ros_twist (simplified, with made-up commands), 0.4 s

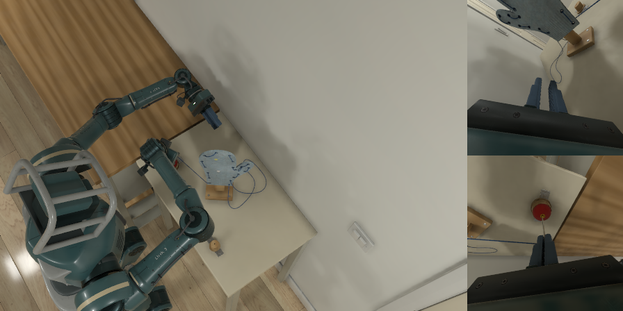R 389 210 132, 29 28 -92, -60 80 5, 2. L 593 236 138, 20 -94 -29, -36 21 -91, 15. Base. Camera 205 -553 1754, 22 36 -91, 89 -45 3

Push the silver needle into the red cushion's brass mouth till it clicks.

right_twist: {linear: {x: 0.015, y: 0.007, z: 0.001}, angular: {x: -0.07, y: -0.13, z: 0.11}}
right_gripper: {position: 0.000}
left_twist: {linear: {x: 0.000, y: 0.000, z: 0.000}, angular: {x: 0.00, y: 0.00, z: 0.00}}
left_gripper: {position: 0.015}
cmd_vel: {linear: {x: 0.000, y: 0.000}, angular: {z: 0.000}}
